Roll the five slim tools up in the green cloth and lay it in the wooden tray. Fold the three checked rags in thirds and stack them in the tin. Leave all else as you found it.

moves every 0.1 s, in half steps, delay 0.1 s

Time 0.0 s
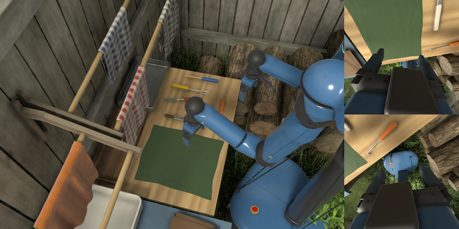C558 R575812475500600500562500578094e649778458 L510812419500600500562500578094e575777380

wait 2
B501501502
B502502504
B502503505
B503503506
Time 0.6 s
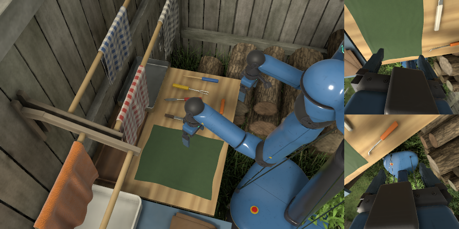C558 R573812474500600500562500579094e648778458 L509812418500600500562500579094e575777379

B504504508
B505505510
B505506511
B505506512
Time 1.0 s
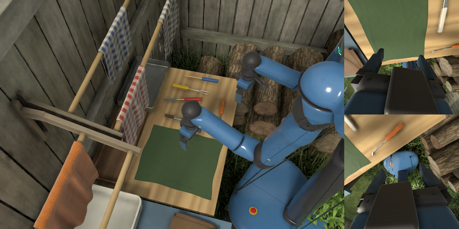C558 R568812471500600500559500580094e643778457 L505812413500600500559500580094e573777377

B505507513
B506507514
B507508515
B507508516
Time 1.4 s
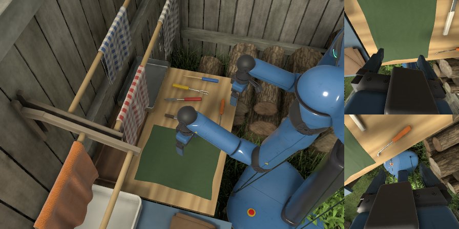C558 R562812468500600500556500583094e638778457 L502812407500600500556500583094e570777374

B507508516
B507507515
B507508515
B506508515
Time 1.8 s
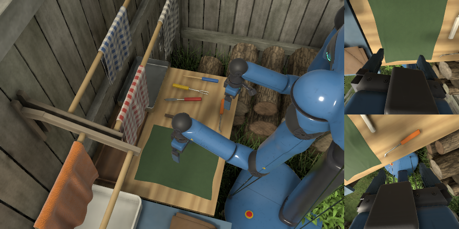C558 R553812463500600500552500586094e629778456 L496812399500600500552500585094e566777369

B506507515
B506507514
B506507513
B506506512
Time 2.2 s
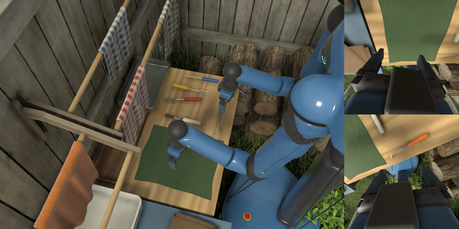C558 R548812459500600500548500587094e624778455 L493812393500600500549500587094e565777366

B505505511
B504505510
B504505508
B503503507
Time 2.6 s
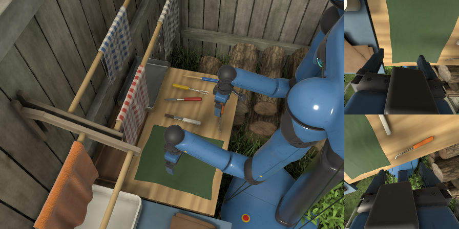C558 R542812455500600500545500589094e618778453 L490812387500600500545500589094e562777362

B502502505
B501502504
hold
hold
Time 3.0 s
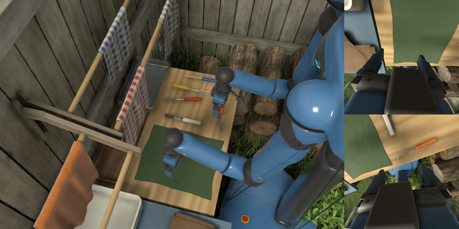C558 R540812454500600500544500590094e616778453 L489812385500600500544500590094e562777361

hold
hold
hold
hold
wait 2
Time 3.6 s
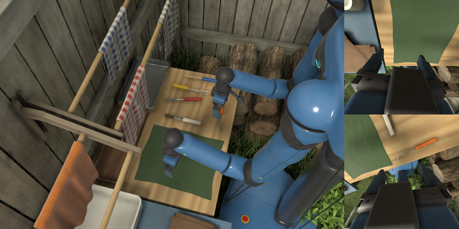C558 R541812454500600500544500590094e617778453 L489812385500600500544500590094e562777361

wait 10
E497501
E480504
E454510
E432514
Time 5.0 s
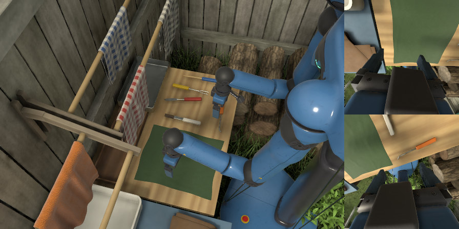C558 R541812454500600500544500590094e617778453 L489812385500600500544500590094e562777361

E430515
E450511
hold
hold
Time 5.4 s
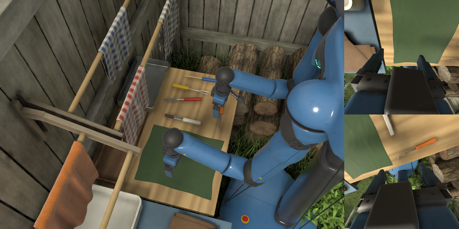C558 R541812454500600500544500590094e617778453 L489812385500600500544500590094e562777361

hold
hold
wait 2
B500500501
B500500510
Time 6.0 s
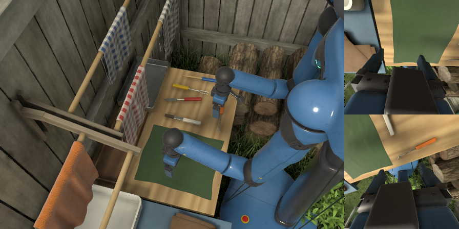C558 R541812454500600500544500590094e617778453 L489812385500600500544500590094e562777361

B501500526
B502501543
B503501551
B502501548
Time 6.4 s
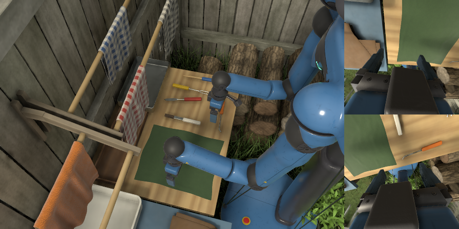C558 R535812446500600500536500593094e612778453 L490812373500600500536500593094e564777357

B502501535
B501501516
hold
hold
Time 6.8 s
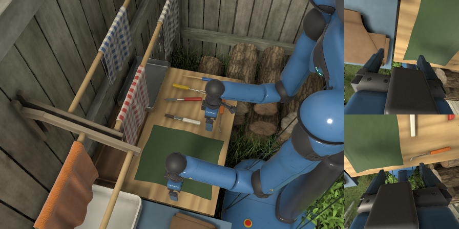C558 R530812438500600500528500596094e605778451 L492812362500600500528500596094e567777351

hold
hold
hold
hold
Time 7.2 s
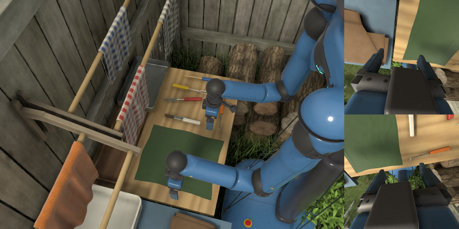C558 R530812439500600500528500596094e605778452 L492812362500600500528500596094e567777352

R500506500e500508500 L500508500e500508500
R501520502e500522500 L501520502e500522500
R501536502e500536500 L502534501e500536500
R500548500e502542499 L500546500e502542499
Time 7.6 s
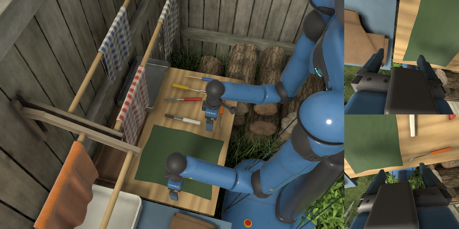C558 R530817439500600500528500596094e605783452 L492817362500600500528500596094e567782352

R499554498e504542501 L499554498e504542499
R499546498e502540501 L499548498e502540499
R500538500e500540500 L500538500e500540500
R500536500e500540500 L501536502e500540500
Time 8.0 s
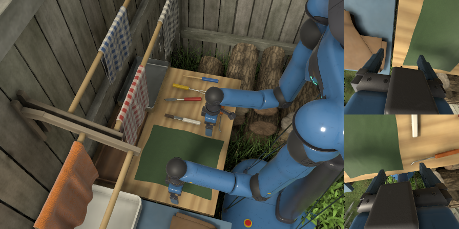C558 R530826439500600500528500596094e606790452 L492826362500600500528500596094e568788352

R500538500e500540500 L501536502e500540500
R500538500e500540500 L500538500e500540500
R500536500e500540500 L500536500e500540500
R500526500e496540499 L500526500e496540501
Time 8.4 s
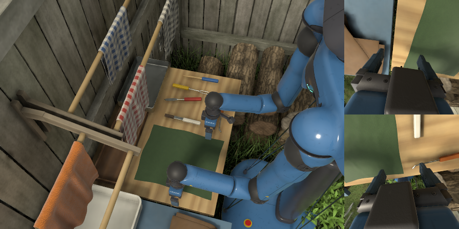C558 R530835439500600500528500596094e606798452 L492835362500600500528500596094e568797352

L500510500
hold
hold
L502502499
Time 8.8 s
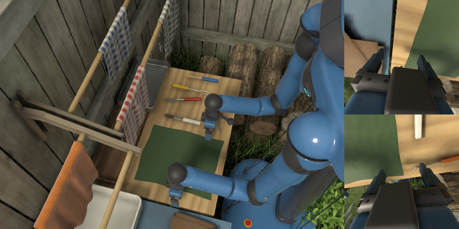C558 R530837439500600500528500596094e605803451 L492837362500600500528500596094e567802352

hold
R501502502500500500496
R500500508
R503500516500500500491
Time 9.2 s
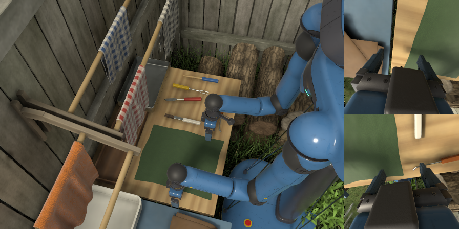C558 R530837440500600500528500596094e605803452 L492837362500600500528500596094e567802352

R503500530
R502500543500500500489
R502500558500498500500
R503502568500498500496
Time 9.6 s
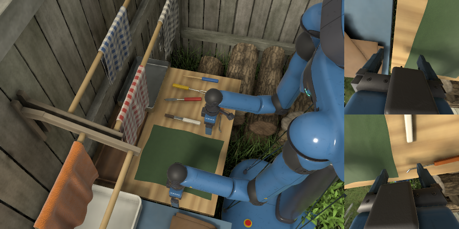C558 R531837449500600499527501596081e606803453 L492837362500600500528500596094e567802352

R504502578
R504500586502500499495
R505500594502498499500
R504502599502498499495
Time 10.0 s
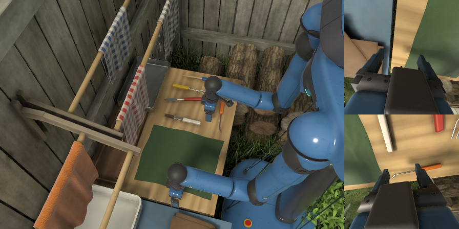C558 R531837467500600499526501596072e606803454 L492837362500600500528500596094e567802352

R503502603
R503500603502498499496
R503502603
R502502601502498501495
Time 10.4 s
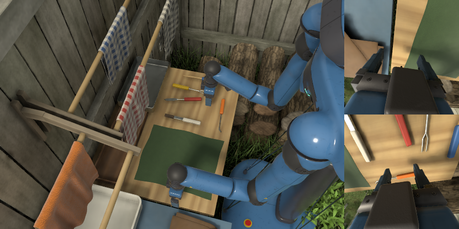C558 R532838490500600499525501597063e601803458 L492837362500600500528500596094e567802352

R504502599
R503500595500498500496
R500500587
R500502579502500499496
